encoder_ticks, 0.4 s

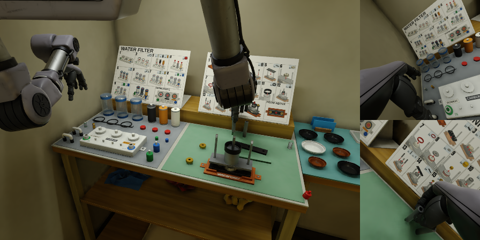R joints 11 18 66 18 -41 0, 522 -436 85, 0 0 -100, 99 -13 0, 5, tips 14 35 124, 21 59 126, 5 52 124, -12 41 57, -27 38 53. L joints -5 -12 117 -9 -74 -5, 436 224 236, 0 0 -100, -100 0 0, 96, tips 15 12 123, 26 -105 124, 5 -106 125, -16 -106 122, -40 -102 103. Torso joints 720. Base. Camera -415 -207 569, 88 2 -47, 3 -100 1
2173,2250,2795,2251,1582,2046,5,14,35,124,21,59,126,5,52,124,-12,41,57,-27,38,53,1987,1916,3379,1947,1204,1986,96,15,12,123,26,-105,124,5,-106,125,-16,-106,122,-40,-102,103,720,0,0,2048

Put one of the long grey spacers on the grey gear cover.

2010,2273,3112,2202,1437,2167,0,18,55,117,20,44,121,5,47,122,-12,42,56,-27,40,51,1987,1916,3379,1947,1204,1986,96,15,12,123,26,-105,124,5,-106,125,-16,-106,122,-40,-102,103,720,0,0,2048
